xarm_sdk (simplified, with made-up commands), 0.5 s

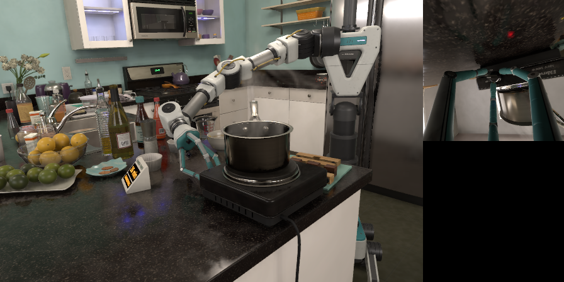R 761 -450 44, 63 64 -44, -31 73 61, 34, tips 0 -23 199, 20 11 199, -21 11 199. Base. Camera 1526 -219 371, -92 -27 -28, -27 96 -5
arm.set_servo_cartesian([761.3, -450.0, 44.5, 125.6, 41.2, 160.8])
arm.set_gripper_position(165)
arm.move_thumb(0.0, -23.4, 199.2)
arm.move_index(19.9, 11.3, 199.2)
arm.move_middle(-20.8, 11.4, 199.3)
base.move(0.0, 0.0, 0.0)

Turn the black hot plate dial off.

arm.set_servo_cartesian([761.5, -449.7, 44.3, 125.7, 41.2, 160.8])
arm.set_gripper_position(130)
arm.move_thumb(0.0, -17.3, 199.1)
arm.move_index(14.1, 8.3, 199.2)
arm.move_middle(-20.8, 12.4, 199.3)
base.move(0.0, -0.1, 0.0)
